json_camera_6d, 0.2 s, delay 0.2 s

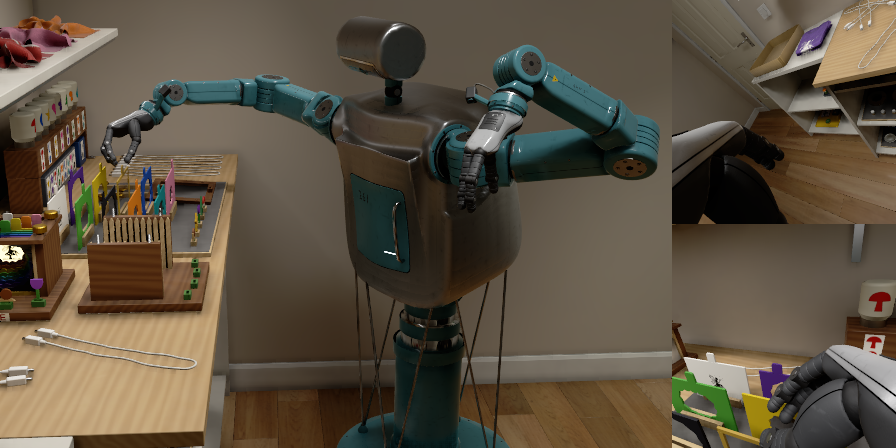R -508 -156 2132, 4 89 -46, -100 1 -6, 15, tips 15 32 124, 24 62 126, 6 62 126. L 237 -48 1486, 0 95 30, 52 -25 81, 96, tips 15 12 123, 21 -106 124, 4 -106 125. Base. Camera 638, 1 -96 -30
{"right": {"position": [-0.508, -0.156, 2.132], "rotation": [0.043, -0.465, -0.884, -0.998, 0.014, -0.056], "gripper": 0.015, "thumb": [0.015, 0.032, 0.124], "index": [0.024, 0.062, 0.126], "middle": [0.006, 0.062, 0.126]}, "left": {"position": [0.237, -0.048, 1.486], "rotation": [-0.851, -0.160, 0.500, 0.525, -0.251, 0.813], "gripper": 0.096, "thumb": [0.015, 0.012, 0.123], "index": [0.021, -0.106, 0.124], "middle": [0.004, -0.106, 0.125]}, "base": [0.000, 0.000, 0.000]}

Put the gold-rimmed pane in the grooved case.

{"right": {"position": [-0.508, -0.130, 2.139], "rotation": [0.043, -0.465, -0.884, -0.998, 0.014, -0.056], "gripper": 0.015, "thumb": [0.015, 0.032, 0.124], "index": [0.024, 0.062, 0.126], "middle": [0.006, 0.062, 0.126]}, "left": {"position": [0.237, -0.048, 1.486], "rotation": [-0.851, -0.160, 0.500, 0.525, -0.252, 0.813], "gripper": 0.096, "thumb": [0.015, 0.012, 0.123], "index": [0.021, -0.106, 0.124], "middle": [0.004, -0.106, 0.125]}, "base": [0.000, 0.000, 0.000]}
